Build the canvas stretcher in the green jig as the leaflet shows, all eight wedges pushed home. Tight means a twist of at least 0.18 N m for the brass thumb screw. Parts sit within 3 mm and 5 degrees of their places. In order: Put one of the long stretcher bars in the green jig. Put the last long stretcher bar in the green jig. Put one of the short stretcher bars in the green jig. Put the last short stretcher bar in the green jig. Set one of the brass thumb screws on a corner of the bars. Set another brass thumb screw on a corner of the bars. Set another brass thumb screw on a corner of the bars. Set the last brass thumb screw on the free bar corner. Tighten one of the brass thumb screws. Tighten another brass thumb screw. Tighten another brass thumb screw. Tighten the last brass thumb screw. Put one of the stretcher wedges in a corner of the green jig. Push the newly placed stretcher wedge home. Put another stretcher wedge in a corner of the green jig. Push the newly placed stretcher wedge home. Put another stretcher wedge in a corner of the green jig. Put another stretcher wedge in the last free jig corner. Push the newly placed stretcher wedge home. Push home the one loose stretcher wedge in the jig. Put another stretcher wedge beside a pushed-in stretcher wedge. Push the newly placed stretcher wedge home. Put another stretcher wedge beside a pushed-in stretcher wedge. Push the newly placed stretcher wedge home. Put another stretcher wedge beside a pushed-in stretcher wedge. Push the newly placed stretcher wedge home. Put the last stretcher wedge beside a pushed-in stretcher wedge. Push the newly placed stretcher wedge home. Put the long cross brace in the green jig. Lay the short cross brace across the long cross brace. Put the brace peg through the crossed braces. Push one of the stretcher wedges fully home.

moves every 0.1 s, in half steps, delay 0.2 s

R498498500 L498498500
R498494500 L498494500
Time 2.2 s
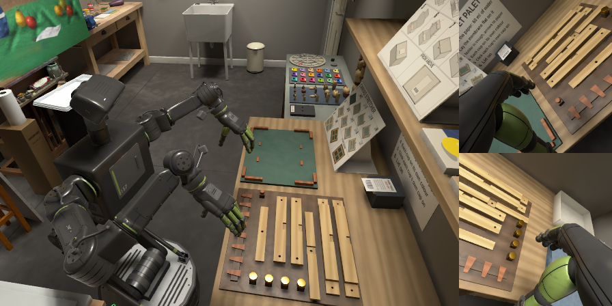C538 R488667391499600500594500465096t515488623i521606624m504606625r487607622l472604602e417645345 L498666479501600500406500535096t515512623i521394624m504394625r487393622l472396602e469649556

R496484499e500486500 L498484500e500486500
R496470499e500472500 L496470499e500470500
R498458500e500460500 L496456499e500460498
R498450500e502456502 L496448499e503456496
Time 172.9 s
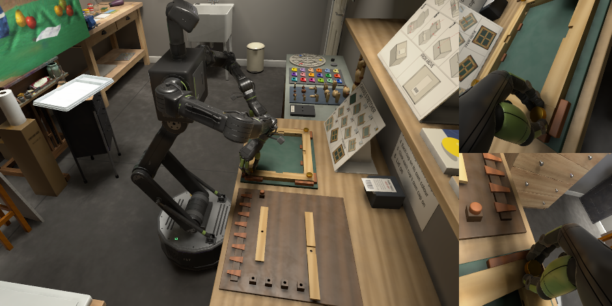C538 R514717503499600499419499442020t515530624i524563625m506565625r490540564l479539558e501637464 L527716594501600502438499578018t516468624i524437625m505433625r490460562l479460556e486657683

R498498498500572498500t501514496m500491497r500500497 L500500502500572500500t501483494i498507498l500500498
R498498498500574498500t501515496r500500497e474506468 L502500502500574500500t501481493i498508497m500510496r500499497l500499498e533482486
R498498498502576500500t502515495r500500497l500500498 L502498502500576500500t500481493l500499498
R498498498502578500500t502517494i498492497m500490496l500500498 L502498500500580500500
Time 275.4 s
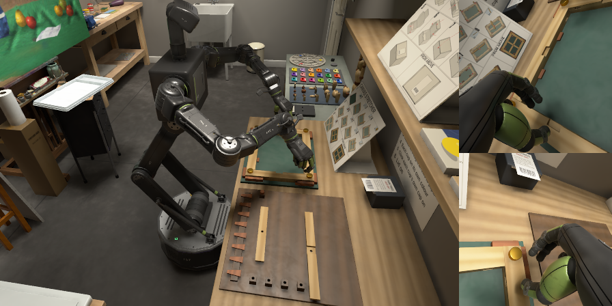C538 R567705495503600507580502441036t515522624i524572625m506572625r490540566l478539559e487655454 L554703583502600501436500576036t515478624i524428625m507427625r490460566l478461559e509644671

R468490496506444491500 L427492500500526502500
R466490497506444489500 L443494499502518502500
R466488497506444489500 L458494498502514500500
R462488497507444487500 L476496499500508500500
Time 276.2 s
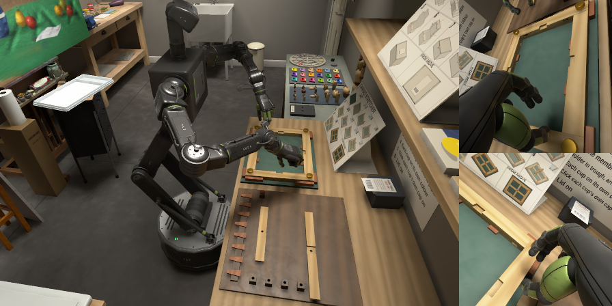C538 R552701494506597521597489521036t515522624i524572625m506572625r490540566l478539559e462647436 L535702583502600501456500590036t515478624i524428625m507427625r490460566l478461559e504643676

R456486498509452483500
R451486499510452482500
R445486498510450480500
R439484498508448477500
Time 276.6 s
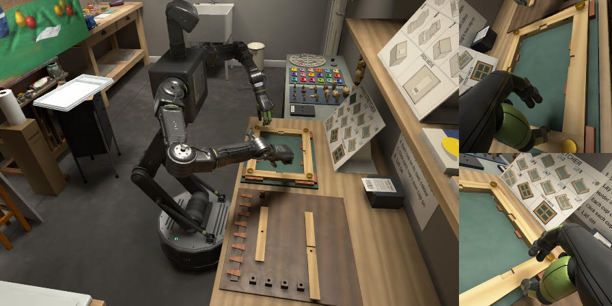C538 R542699494510595530581475553036t515522624i524572625m506572625r490540566l478539559e453645433 L535702582502600501456500590036t515478624i524428625m507427625r490460566l478461559e504643676

R435482500509448475500
R433480501511452474500
R431480499511454476500
R439482500508462479500
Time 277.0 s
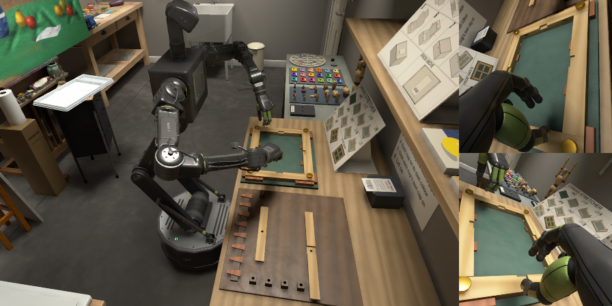C538 R529695494514590541551458575036t515522624i524572625m506572625r490540566l478539559e443646431 L535702582502600501456500590036t515478624i524428625m507427625r490460566l478461559e504643676

R451486501505472483500
R469492502504484491500
hold
R498498502500498500500
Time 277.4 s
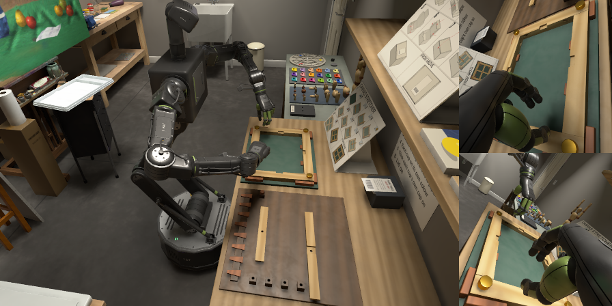C538 R519692494516586548529449581036t515522624i524572625m506572625r490540566l478539559e438645430 L535702582502600501456500590036t515478624i524428625m507427625r490460566l478461559e504643676

hold
hold
hold
B500499499
B501491492
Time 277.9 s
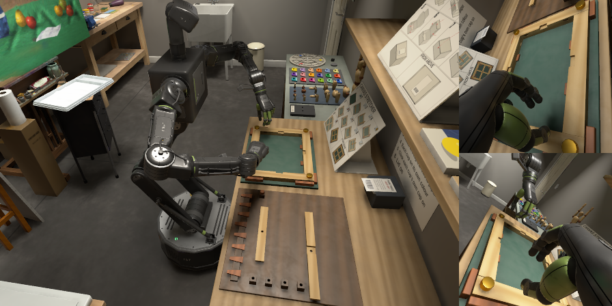C538 R519692494515586548528449582036t515522624i524572625m506572625r490540566l478539559e438645430 L535702582502600501456500590036t515478624i524428625m507427625r490460566l478461559e504643676

B502479481
B503467470
B503457461
B504449454
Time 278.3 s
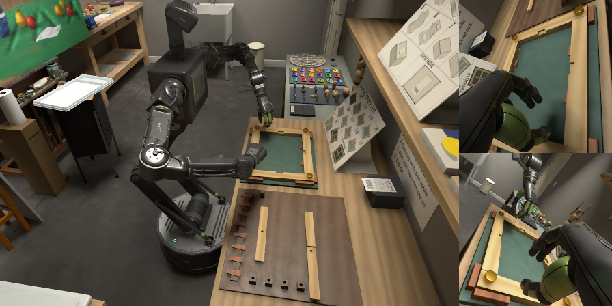C538 R515692483517587547532450580036t515522624i524572625m506572625r490540566l478539559e431645423 L535702571502600500460500592036t515478624i524428625m507427625r490460566l478461559e509643664

B504445450
B504444450
B503447452
B503454457
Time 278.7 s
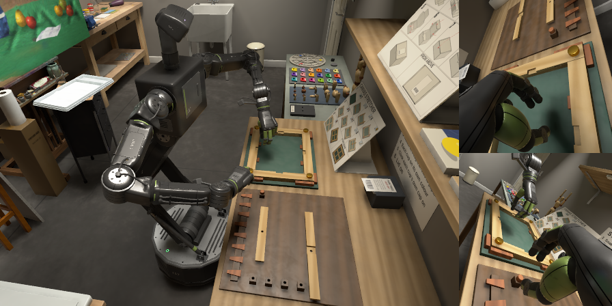C538 R499692447524586545543449574036t515522624i524572625m506572625r490540566l478539559e407645401 L532702531502600501474500597036t515478624i524428625m507427625r490460566l478461559e520642629

B503462465
B502473475
B501486487
B502493493
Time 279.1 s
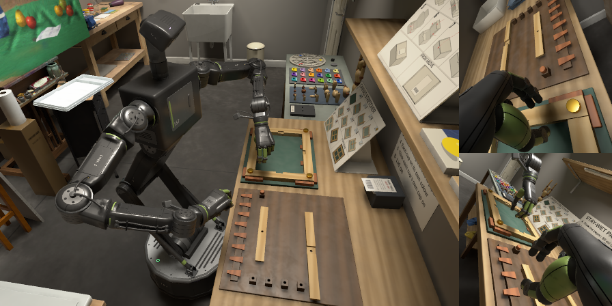C538 R483692424529586542551449569036t515522624i524572625m506572625r490540566l478539559e388645388 L525702503502600501485499599036t515478624i524428625m507427625r490460566l478461559e524642603

B507489489
B514477476
B520464463
B524453454
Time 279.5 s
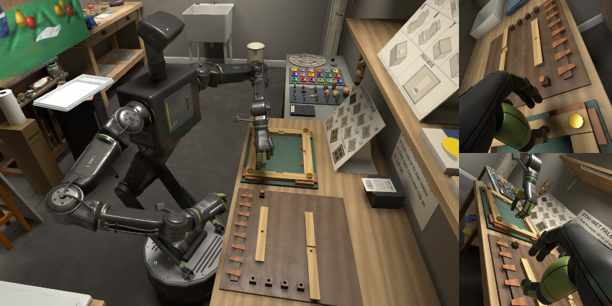C538 R480691418531587539554450568036t515522624i524572625m506572625r490540566l478539559e383645383 L525702496502600499489501599036t515478624i524428625m507427625r490460566l478461559e528643592

B526447449
B527446448
B526450450
B523456456
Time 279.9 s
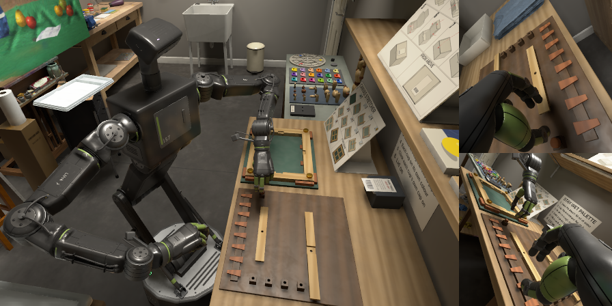C538 R463693383536586536564449558036t515522624i524572625m506572625r490540566l478539559e362645367 L519702453502600501504499600036t515478624i524428625m507427625r490460566l478461559e537643551

B518465465
B512476476
B506489488
hold
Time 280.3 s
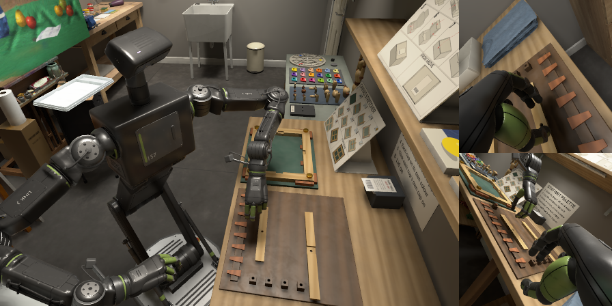C538 R448692362540586531569449551036t515522624i524572625m506572625r490540566l478539559e346645357 L511702426503600500515499599036t515478624i524428625m507427625r490460566l478461559e540642521

hold
hold
hold
hold
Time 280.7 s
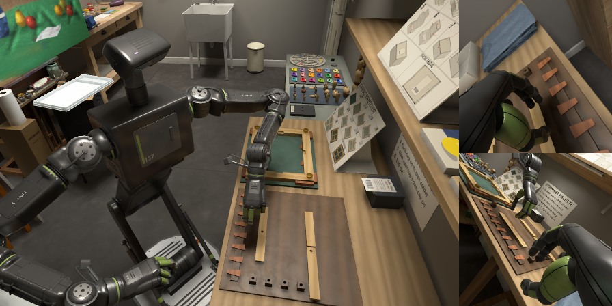C538 R448692363540586531570450551036t515522624i524572625m506572625r490540566l478539559e345645356 L512702427502600500515500599036t515478624i524428625m507427625r490460566l478461559e540642520

hold
hold
hold
hold
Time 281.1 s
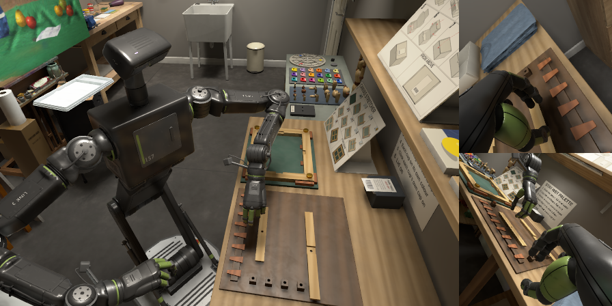C538 R447692362540586531570449551036t515522624i524572625m506572625r490540566l478539559e345645356 L511702425502600500515500599036t515478624i524428625m507427625r490460566l478461559e540643519

hold
Lt500503501i500497501m499502499
Lt500512502i498487502m499515490
Lt500523501i496475501m499524474
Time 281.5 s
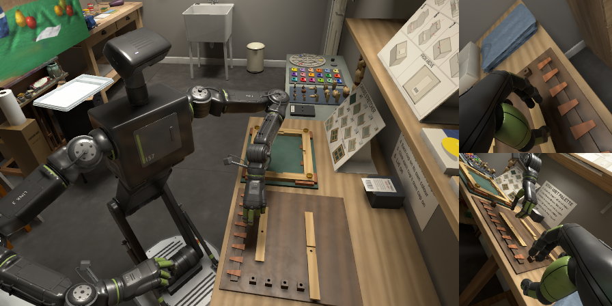C538 R447692362540586531570449551036t515522624i524572625m506572625r490540566l478539559e345645356 L511702425502600500515500599037t515479624i524427625m506428625r490460566l478461559e540643520

Lt500528499i494474499m500525460
Lt500522497i494481496m502513463
Li495491497m501505480
Lm500502493
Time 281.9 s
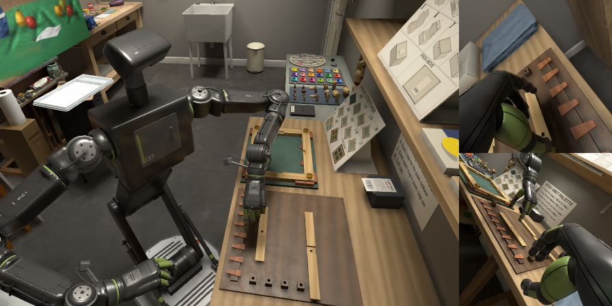C538 R447692362540586531570449551036t515522624i524572625m506572625r490540566l478539559e345645356 L511702425502600500515500599066t515508624i518398625m506456584r490460566l478461559e540643520

Lm500500496
Lt500501500
hold
L496504499t500485502i500516502
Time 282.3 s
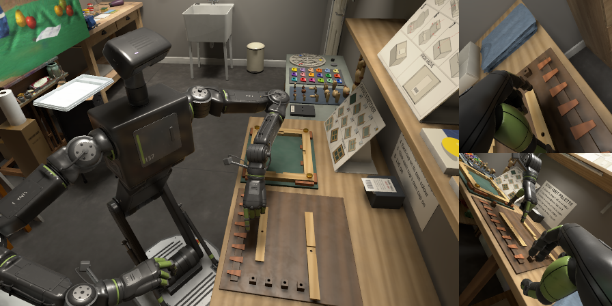C538 R447692362540586531570449551036t515522624i524572625m506572625r490540566l478539559e345645356 L511702425502600500515500599071t515512623i515395624m506457575r490460566l478461559e540643520

L491518492t500484502i500518502
L487536485t500486501i500515501
L485550483t500491499i500511500
L487554485t500491499i500511500
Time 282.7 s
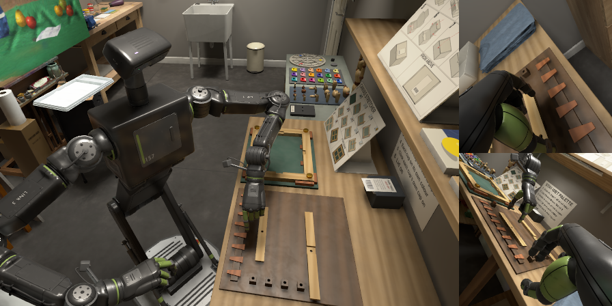C538 R447692362540586531570449551036t515522624i524572625m506572625r490540566l478539559e345645356 L510706423502600500515500599048t515497625i515412626m506456574r490460566l478461559e540645517

L491548492t500489500i500511500
L494534497t500488500i500512500
L498516502t500489500i500505500
Lt500491500i500505500
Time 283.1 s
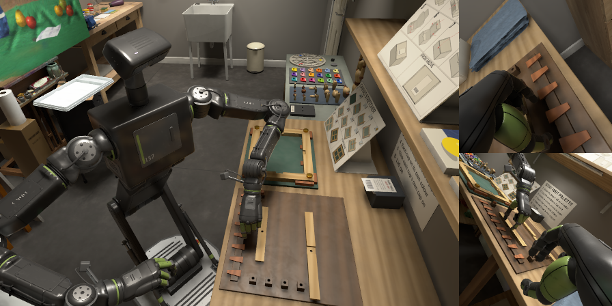C538 R447692362540586531570449551036t515522624i524572625m506572625r490540566l478539559e345645356 L508716421502600500515500599029t515485625i515425626m506456574r490460566l478461559e539651513

Lt500498500i500507499m500500499r500500499
L500498502i500503500m499500500r500501500
L500498502500500502500t500496499i500505499m499500500r500500499
L498498502t500498500i500498500m500500501r500500501
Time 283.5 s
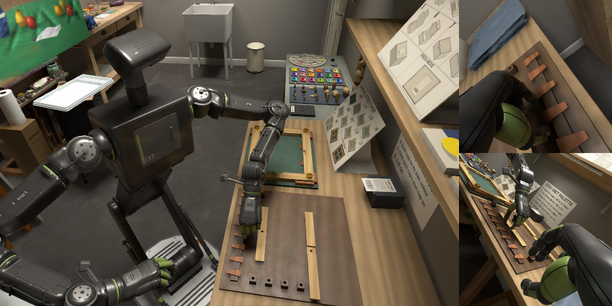C538 R447692362540586531570449551036t515522624i524572625m506572625r490540566l478539559e345645356 L508717421502600500515500599019t515478624i515432625m506457574r490460566l478461559e539652513

L482498497
L461498490
L446498485
L440498484498498500500
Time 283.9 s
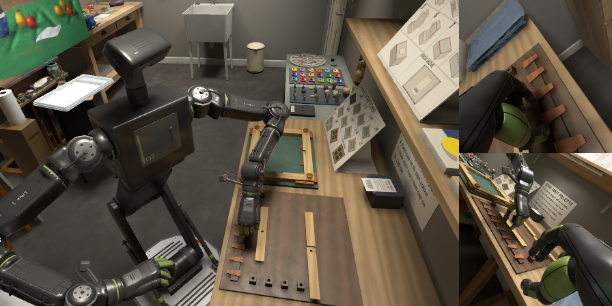C538 R447692362540586531570449551036t515522624i524572625m506572625r490540566l478539559e345645356 L504717420501600500515500599018t515476624i515430625m506457575r490460566l478461559e539653511

L451508489
L467520492500498500500e493522474
L484524497e495514483
L498518500
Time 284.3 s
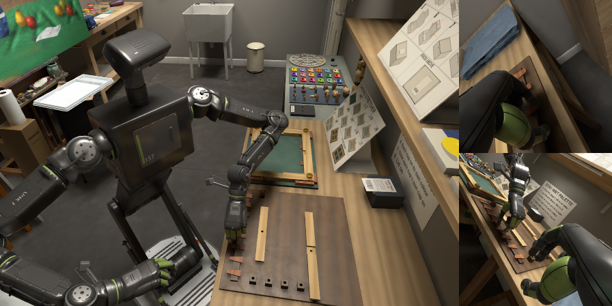C538 R447692362540586531570449551036t515522624i524572625m506572625r490540566l478539559e345645356 L494719416502600500513500599018t515476624i515430625m506457575r490460566l478461559e537659504

L508510502
L512504502
L510500502
L506498501
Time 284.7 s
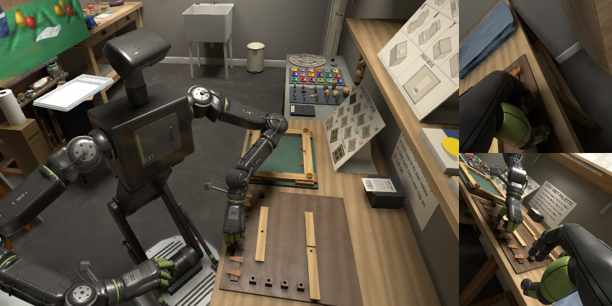C538 R447692362540586531570449551036t515522624i524572625m506572625r490540566l478539559e345645356 L495722416501600500513500599018t515476624i515430625m506457575r490460566l478461559e537660504

hold
L500496502
L500488502
L499482504
